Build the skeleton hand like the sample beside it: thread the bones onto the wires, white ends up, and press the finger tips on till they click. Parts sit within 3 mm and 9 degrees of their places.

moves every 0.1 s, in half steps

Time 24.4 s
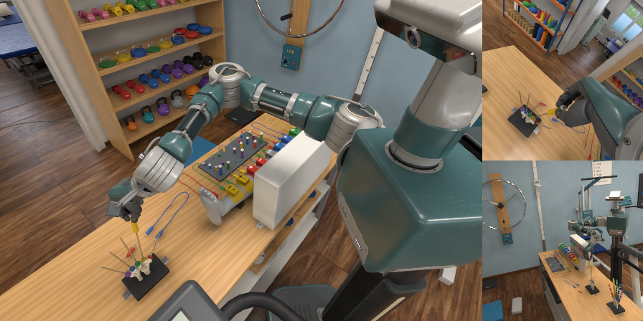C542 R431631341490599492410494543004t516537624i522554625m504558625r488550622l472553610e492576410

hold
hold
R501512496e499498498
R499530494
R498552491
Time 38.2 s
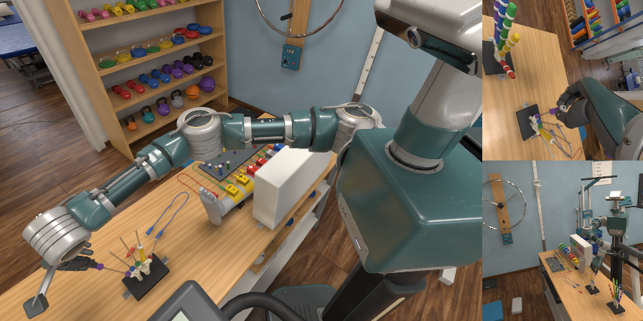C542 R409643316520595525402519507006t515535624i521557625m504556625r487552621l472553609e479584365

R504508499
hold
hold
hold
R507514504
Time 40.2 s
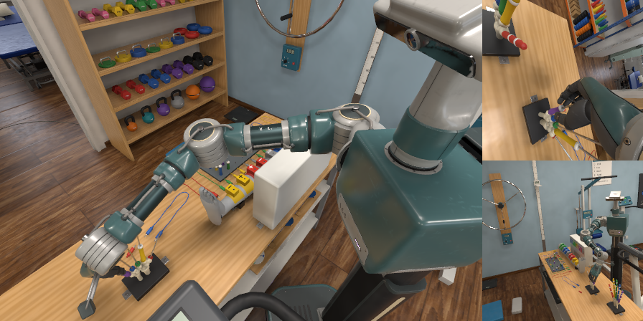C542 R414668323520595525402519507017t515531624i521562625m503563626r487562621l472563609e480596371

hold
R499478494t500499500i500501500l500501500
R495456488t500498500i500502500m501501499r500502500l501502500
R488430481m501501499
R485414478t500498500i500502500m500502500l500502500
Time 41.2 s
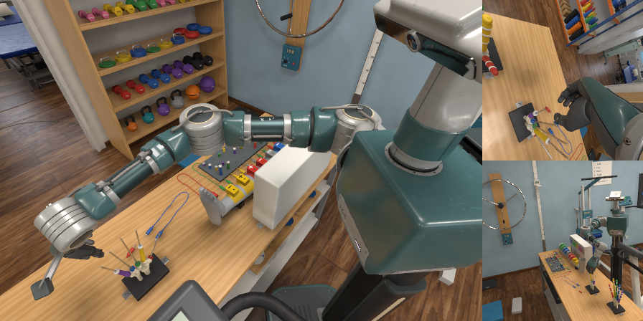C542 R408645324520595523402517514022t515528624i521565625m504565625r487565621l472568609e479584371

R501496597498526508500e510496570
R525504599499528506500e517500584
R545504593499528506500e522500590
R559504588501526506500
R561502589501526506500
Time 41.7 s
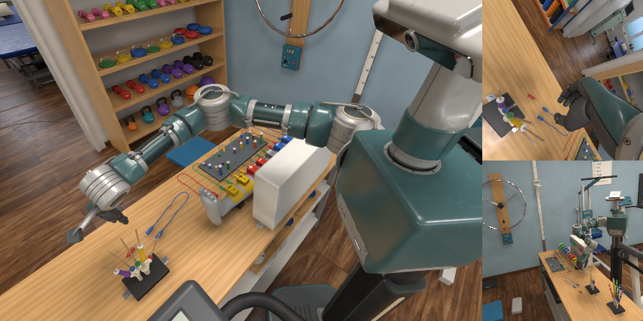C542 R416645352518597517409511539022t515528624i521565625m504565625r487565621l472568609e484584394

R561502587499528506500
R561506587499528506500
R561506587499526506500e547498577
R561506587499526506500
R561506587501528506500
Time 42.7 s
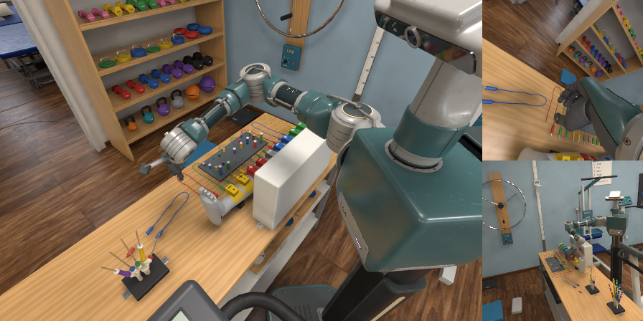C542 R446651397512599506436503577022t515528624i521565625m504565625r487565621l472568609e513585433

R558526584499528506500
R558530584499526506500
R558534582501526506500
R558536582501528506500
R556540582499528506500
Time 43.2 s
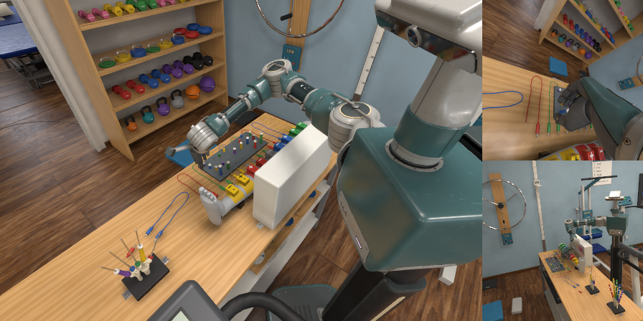C542 R461659420507600502458501591022t515528624i521565625m504565625r487565621l472568609e532587443

R555542579498526508500
R555540579500526508500
R554542575499526506500
R546550565499522504500
R535556550501516504500
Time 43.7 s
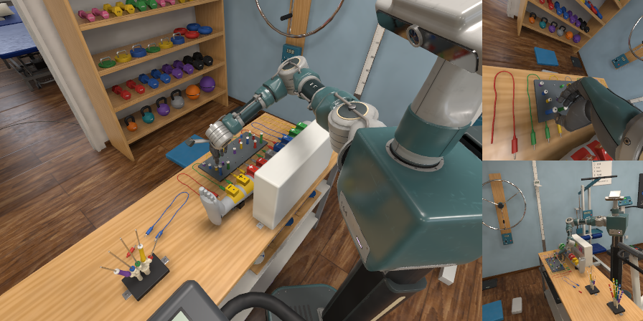C542 R474671440501600500480501598022t515528624i521565625m504565625r487565621l472568609e546586448

R520554527501510502500
R508544508
R502524499
hold
hold
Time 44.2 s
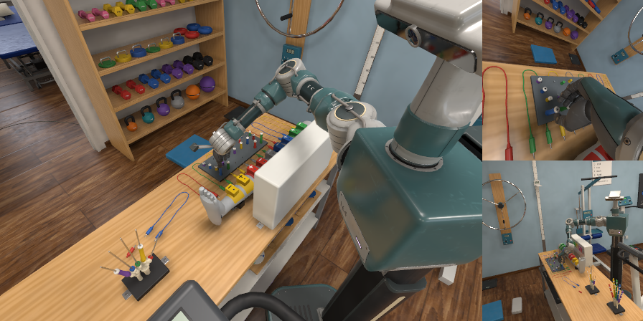C542 R477681444500600500484500599022t515528624i521565625m504565625r487565621l472568609e544588447

hold
R502510499500500502500t500501500i500499500
R500520498t501504500m500499500r500496500l500496500
R500526498t500502500m500498500r500499500l500498500
R500526498t500504500i500496500m500495500r500496500l500495500
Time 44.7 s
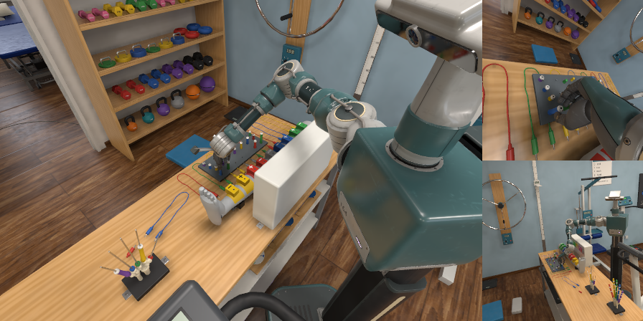C542 R477685444500600500484500599018t515531624i521564625m504564625r487563621l472565609e543589447

R502518499t500504500m500495500r500496500l500495500e488502497
R502508499i500496500m500495500e490498498
Rt500504500i500496500m500495500r500496500l501495500
Rt500504500i500496500m500495500r500496500l501495500
Rt500499500i500496500m501500500r500496500
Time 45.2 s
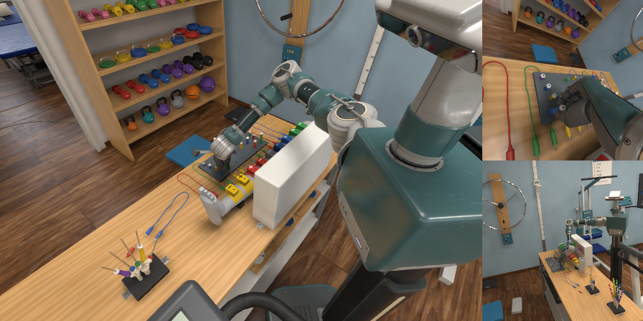C542 R477687444500600500484500599009t515535625i521559625m504558626r487558621l473558609e541589446

Ri500495500m500501499r500495500l500496500
R502496499t500505499i500499500m500497499r500496500
R502478499t501510497i500499499m500496499
R501456496t501509498
R494438484500496500500t500508498i499498499
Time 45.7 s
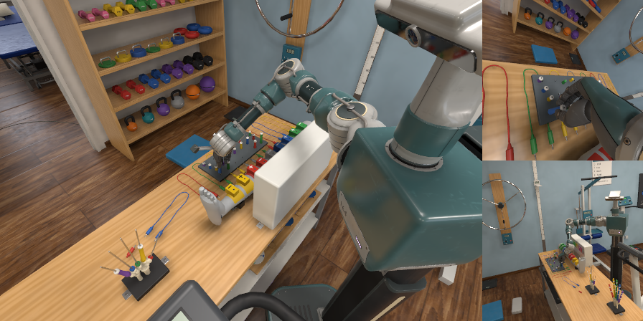C542 R477681444500600500484500599006t516537624i521558625m504558626r487552621l472554609e543588447

R484430471500490498500i499497499m500495498
R471434452500484498500
R462442437500480498500i500496499
R454446427500476498500t499507498m501495498
R451446422501474496500
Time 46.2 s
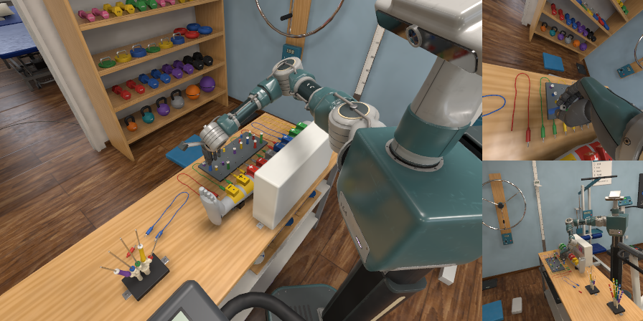C542 R467665429502600500467500594006t516537624i521557625m503558626r487552621l472554609e541586446

R451446420501474496500t499508497
R451444420500474498500e450492484
R454446419500472498500
R454448417502472499500
R455452415502474499500
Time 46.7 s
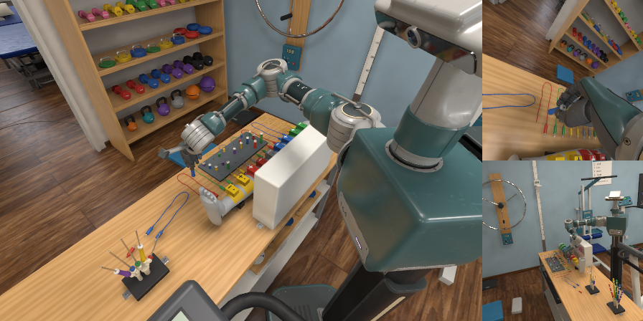C542 R455653410504600502447500585006t516537624i521557625m504558626r487552621l472554609e527585441

R455454413500474498500
R455456413500474498500
R458458412500474498500t498507498m501494497e440486461
R458462410500472498500e442484459
R459464408500472498500e443486455
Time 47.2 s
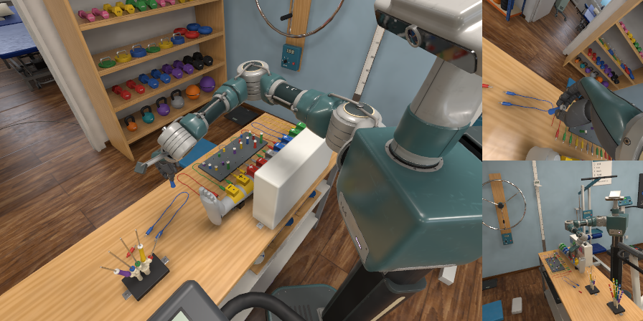C542 R443642387505600504428501569006t516536624i521557625m504558626r487552621l472554609e511582431

R461466406500474498500t498509497e442492449
R461468404500474498500e443490445
R461472404500474498500m500494497
R461472404500474498500t499509497
R463472405500474498500e453484437
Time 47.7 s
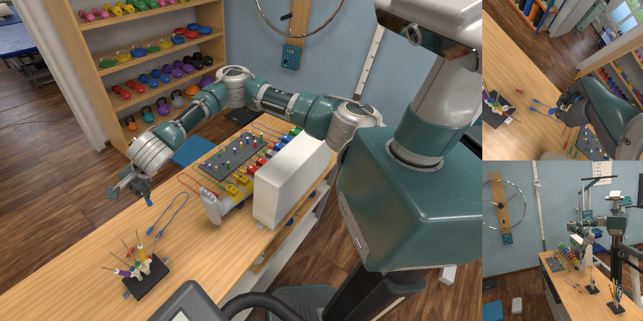C542 R431633359507600507412503547006t515537624i521556625m504558626r487552621l472554609e496580416

R462470402500474498500m500493497
R462470402502474499500t499509497
R463472405502474499500
R465474405500474498500
R466474410500474500500e472486429
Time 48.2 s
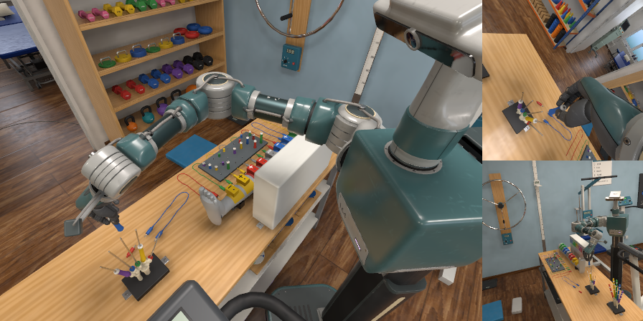C542 R420626334507599510403505525005t515537624i521556625m503558626r487552621l472554609e485576397

R471486423500478500500
R478500439500482500500
R488520464
R497530485500496500500
R503522497
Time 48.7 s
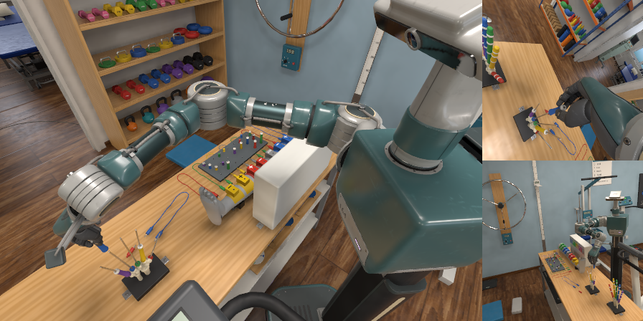C542 R416629324507599511401506514005t515537624i521556625m503558626r487552621l472554609e481577386

R504508499
hold
hold
hold
R500502498504498501500
R501506496510498500500
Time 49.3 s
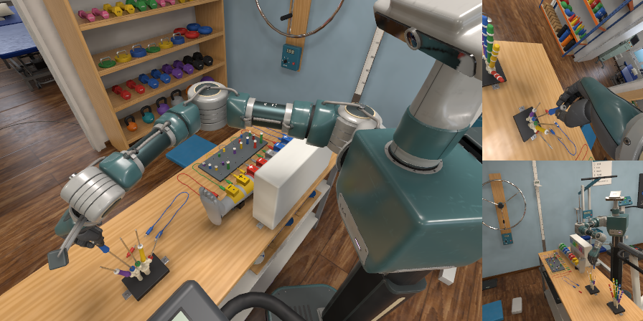C542 R416630324507599512401505513005t515537624i521556625m503558626r487552621l472554609e481578386

R503508497
R505510497
R504512501
R504510501m501492496
R504510501
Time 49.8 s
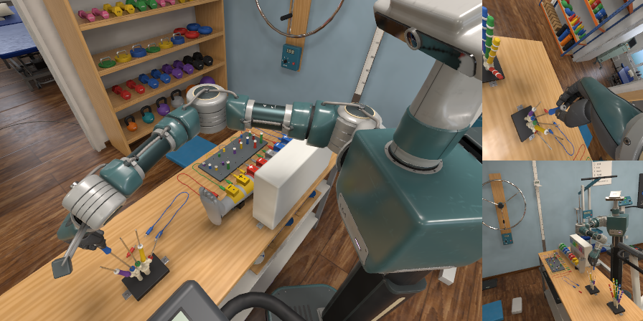C542 R416633324507599515401505513005t515537624i521556625m503558626r487552621l472554609e481579384

R504512499
hold
R502502499
hold
hold
R504518499
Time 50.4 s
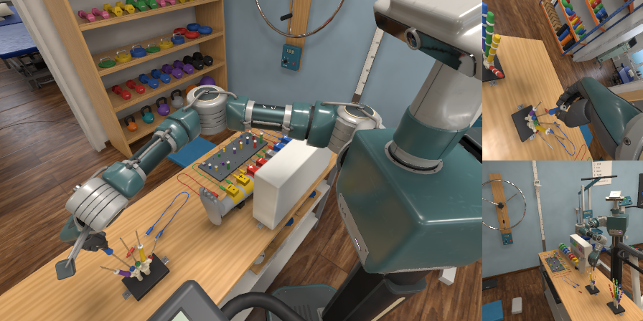C542 R416634324507599515401505513005t515537624i521556625m504557625r487552621l472554609e481580385

R506540501e500514502
R509564506
R508578508t499506498m501494497
R511586507t500502499i500499499m500498499
R511582507t500499500i500501500m500501500r500501500l500501500
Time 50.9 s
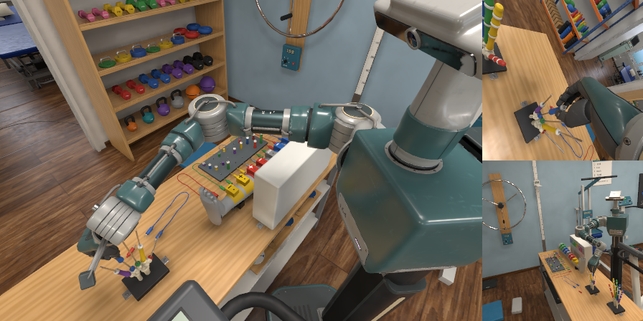C542 R417651326507599515401505513006t515536624i521556625m504558625r487552621l472554609e481588386

R509570504i500502500r500502500l500502500
R507552504r500501500l500501500e502520499
R506526501t500499500i500501500m500501500r500502500l500502500e500506498
Rt500496500i500504500m500504500r500504500l500504500e500506498
R503500497i500504500
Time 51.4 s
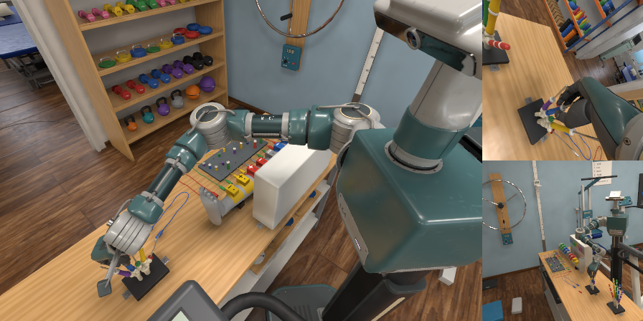C542 R419663327507599515401505513010t515534624i521558625m503560626r487554621l472556609e482593386

Rr500504500l500504500
Rr500506500l500507500
R502498499
Rr500504500
hold
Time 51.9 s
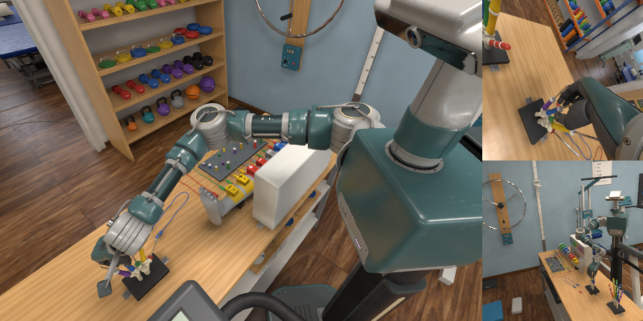C542 R419663327507599515401505513017t515531624i521562625m503563626r487563621l472565609e482593386

hold
R501478496t500499500i500502500r500501500l500501500
R498452493t500497500i500503500m500503499r500503500l500503500
R496424491
R496408491t500497500i500503500r500503500e495452497
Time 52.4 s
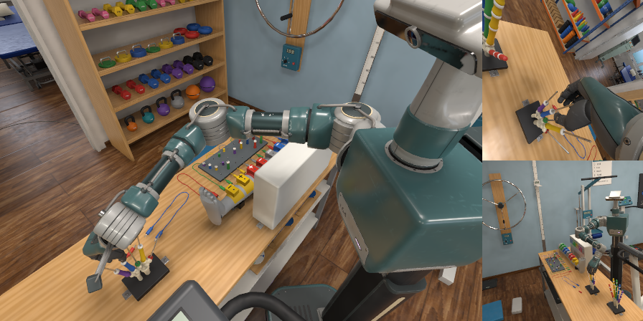C542 R418652326506599515401504513022t515529624i521565625m503566625r487566621l472568609e482589386

R496406493t500498500m501502500l500502500e496448499
R500420498500502500500t500498500i500502500r500502500
R511446521500506500500
R519468548500510502500
R531492575500514502500
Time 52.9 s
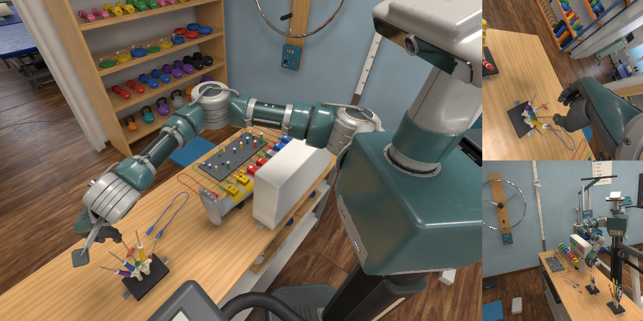C542 R420636332506599514402504518026t515527624i521567625m504567625r487568621l472569609e483580391

R540502590500516502500
R543506595500518502500e536498579
R542506597500520502500e541500578
R542506597500520502500e547504577
R544508597500518502500e552506574
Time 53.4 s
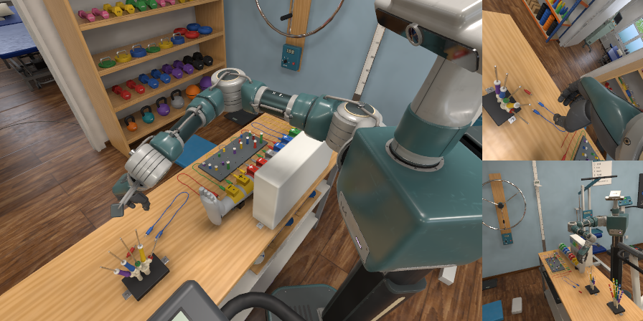C542 R430638359506599512406502535026t515526624i521567625m504567625r487568621l472569609e493580412

R544508597500518502500e556504573
R544506597500518502500e561504570
R546506598500520502500e565504565
R547506596500520502500e569502562
R549508594498518501500e575502557
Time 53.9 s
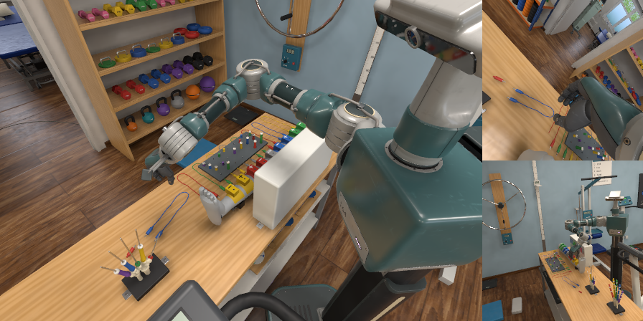C542 R442640385506599510414500551026t515526624i521567625m504567625r487568621l472569609e510581431

R552510593498518501500
R554514593500520500500
R556514592500520500500
R559514588500518502500
R559516586500518502500
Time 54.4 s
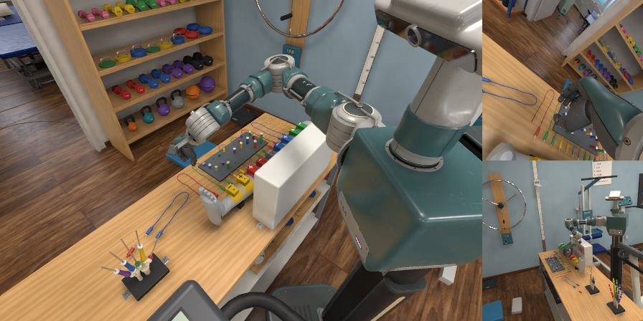C542 R457644410506600507424500565026t515526624i521567625m504567625r487568621l472569609e532583444

R561518587500520502500
R564518585500520502500
R566520584500518502500
R567520582500518502500
R567522582500518502500
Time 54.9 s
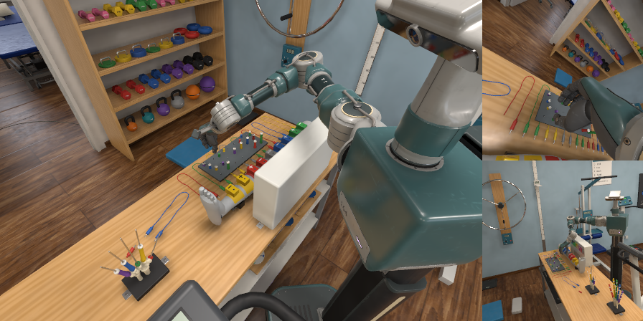C542 R474650433505600505436499577026t515526624i521567625m504567625r487568621l472569609e556582449

R566520584500518502500e585496504
R566520584500520502500e581498499
R567520582499520504500e575496496
R567520582499518504500e572496493
R567520582500518502500
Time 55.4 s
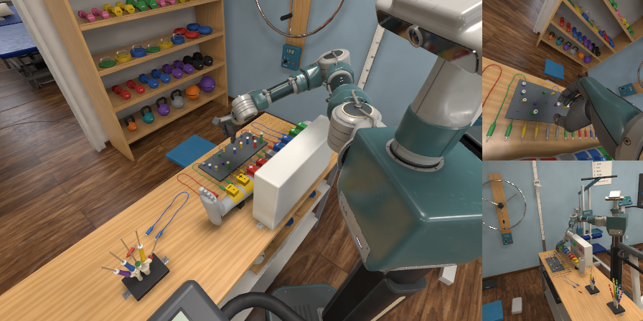C542 R491656455503600503451499587026t515526624i521567625m504567625r487568621l472569609e577581449

R567522582500520502500
R567522582500520502500
R567520582500518502500
R567520582500518502500
R565520581500520502500e533502490
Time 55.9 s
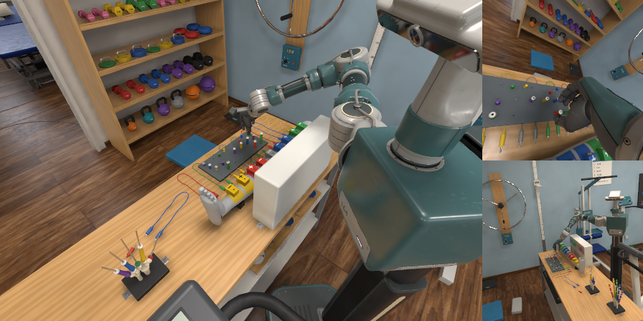C542 R508662478502600501467500594026t515526624i521567625m504567625r487568621l472569609e590578445

R565520581500520502500
R563520579500518502500
R562522577500516502500
R552530566500514502500
R541542551500512502500
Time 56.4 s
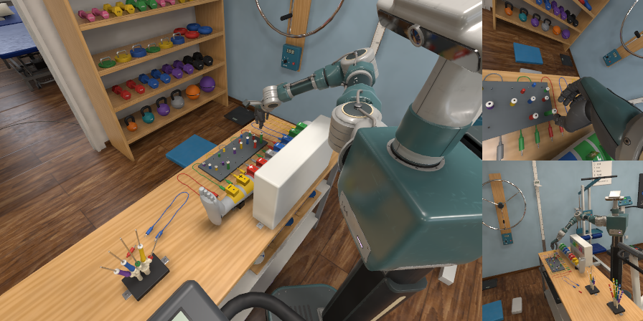C542 R524669498500600499481501598026t515526624i521567625m504567625r487568621l472570609e595579444

R522546528
R508540510502504500500e479516509
R500524500e486512507
Re491508502
hold
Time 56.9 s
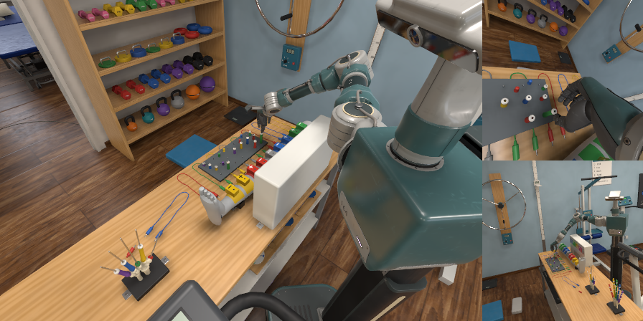C542 R526676501499600500484500599026t515526624i521567625m504567625r487568621l472570609e592581445

hold
hold
hold
R499500498
R497500495
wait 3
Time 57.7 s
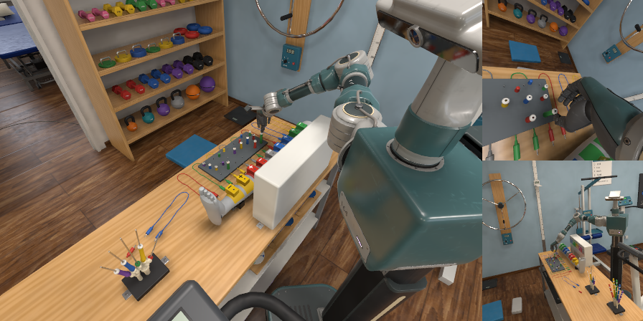C542 R525676501500600500484500599026t515526624i521567625m504567625r487568621l472570609e592581445

R499514496t500501500i500501500r500498500l500498500
R499530494498500500500t500505499i500498500m500499500r500495500l500495500
R499538496t500502500i500499500r500499500l500498500
R500538498t500504500i500496500m500496500r500495500l500495500
R500526498i500496500m500496500r500495500l500495500
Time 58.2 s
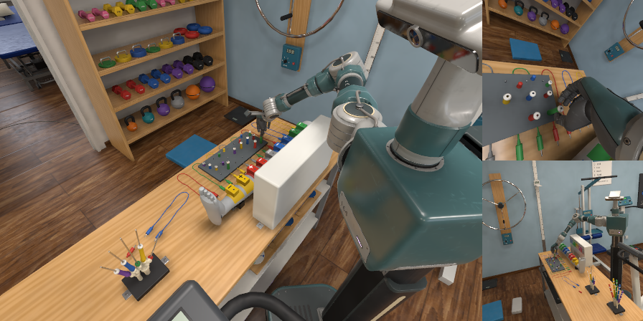C542 R525684500500600499484501599021t515529624i521566625m504566625r487565621l472566609e587583446

R501510496t500503500m500496500
Rt500503500i500496500m500496500r500495500l500495500
Rt500503500i500496500m500496500r500495500l500495500
Rt500503500i500496500m499496500r500495500l500495500
Rt500503500i500496500m499496500r500495500l501495500
